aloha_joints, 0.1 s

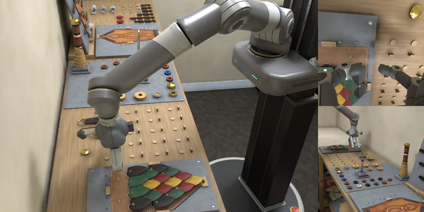R joints -33 62 -33 72 11 73 79, 684 147 58, -11 -7 -99, -22 -97 9, 30, tips 0 -28 158, 30 125 157, 0 26 160, -30 123 158. Torso joints 830. Base. Camera 864 953 861, -30 -75 -59, -93 36 2
[-0.581, 1.088, -0.583, 1.259, 0.189, 1.271, 1.382, 0.20, 0.000, -0.028, 0.158, 0.030, 0.125, 0.157, 0.000, 0.026, 0.160, -0.030, 0.123, 0.158, 0.830, 0.000, 0.000, 0.000]

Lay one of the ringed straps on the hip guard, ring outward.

[-0.523, 1.045, -0.582, 1.350, 0.219, 1.176, 1.318, 0.21, 0.000, -0.029, 0.158, 0.030, 0.125, 0.157, 0.000, 0.026, 0.160, -0.030, 0.125, 0.157, 0.830, 0.000, 0.000, 0.000]
